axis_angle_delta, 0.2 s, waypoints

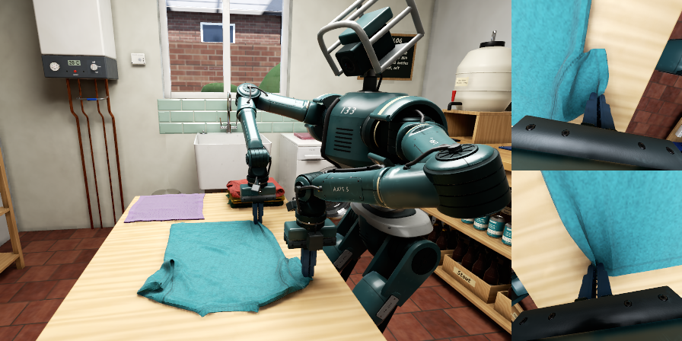R 346 -64 815, -2 0 -100, 100 -3 -2, 4. L 286 246 818, -1 -1 -100, -100 4 1, 3. Base. Camera 529 846 1230, -18 -95 -26, -98 19 1

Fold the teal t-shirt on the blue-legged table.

right position: 0.8 -0.1 1.6; rotation: 0.01 1.00 -0.01 6.7; gripper: 0.6
left position: 2.0 -0.4 5.0; rotation: 0.10 1.00 0.02 6.1; gripper: 0.0
base: 0.0 0.0 0.0
